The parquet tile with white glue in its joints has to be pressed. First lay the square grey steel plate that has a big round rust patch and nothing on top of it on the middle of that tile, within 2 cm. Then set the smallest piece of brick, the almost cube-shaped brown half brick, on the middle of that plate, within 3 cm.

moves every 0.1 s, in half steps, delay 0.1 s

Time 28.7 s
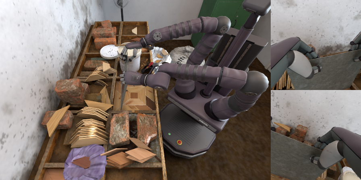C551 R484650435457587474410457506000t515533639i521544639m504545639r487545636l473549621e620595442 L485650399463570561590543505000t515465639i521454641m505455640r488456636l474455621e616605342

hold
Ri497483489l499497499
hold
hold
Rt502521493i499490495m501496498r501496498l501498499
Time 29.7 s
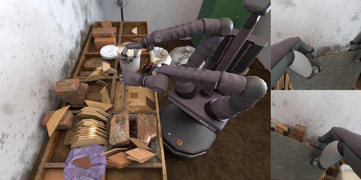C551 R484650435457586475410457508005t515528640i521547639m504548639r487548636l472552621e620595441 L485650399464569562590544504000t515465639i521454641m504455640r488457636l473455620e615606340

R501422502t501466498i500532501m500526501r500530500l500531499e507502484
R495412507t500475500i500527501m500527501r501522500l500525500e502500493 L509494498
R479418522t499490500r501513500l500516499e482492509 L533498499503494503500
R460430537r501508499e459486523 L562506501503490507500
R445444550 L594516502507488515500
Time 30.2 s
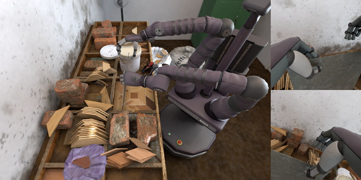C551 R482636437457587475410457508071t515498639i521584640m504583640r487581636l473587621e621595438 L487650399463569562590544505000t515465639i521454641m504455640r488456636l473455620e616606340

R437454556t500501500r500503500 L615528500511490520500
R439462552 L627548495513500526500e575498434
R448470544 L634564495514514530500e558524407
R465480530 L633580496513526536500i495527482r501505498l501502499
L628590497512532537500
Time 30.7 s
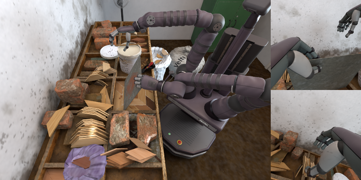C551 R471628447457587475410458508070t515500639i521584640m504584640r488585636l473587620e607591445 L510658399452557566580559508000t515466639i521455640m504454640r488455637l473453621e632603329

L618596500510536538500
L611598503509538539500
L602602505504538540500
R503496500 L593606504503538542500
L585608506497534541500t506464484i496524484m500503499r501506497l500499500
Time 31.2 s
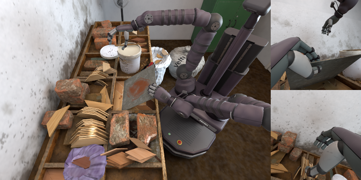C551 R469627448457587475410457508070t515500639i521584640m504584640r488585636l473587620e606591446 L529675399454545577565576495000t514467639i521457640m504455639r488455636l473455620e631617311

L576610505494530541500
R503498500 L563604505489522537500
L552594504488516533500t506462482m500502499r501504498l499500500
L539580504489512527500
L531568503489508522500
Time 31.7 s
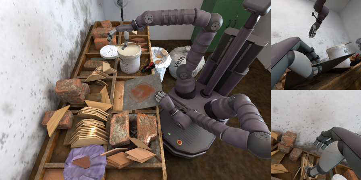C551 R469627448457587475410457508070t515500639i521584640m504584640r488585636l473587620e606591446 L542697400456538581541589481000t513468640i520458639m504456639r488457635l472454620e625644295

L522558502489506519500
L518548501491504518500
L513532500
hold
hold
